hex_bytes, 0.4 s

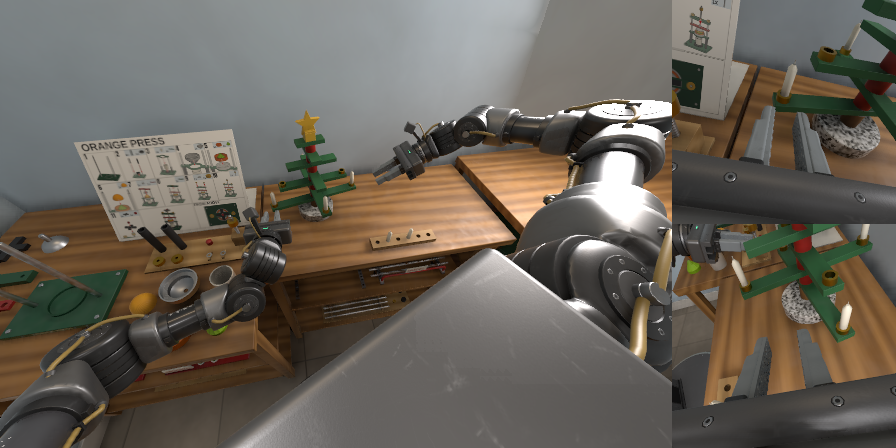R 129 426 549, -84 52 -13, -16 0 99, 28. L -187 482 439, -16 31 94, 99 0 17, 20. Camera 591, 0 76 65, 100 0 0

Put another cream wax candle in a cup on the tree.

4B83B87177F76207F6BF48007FE800801800800D18
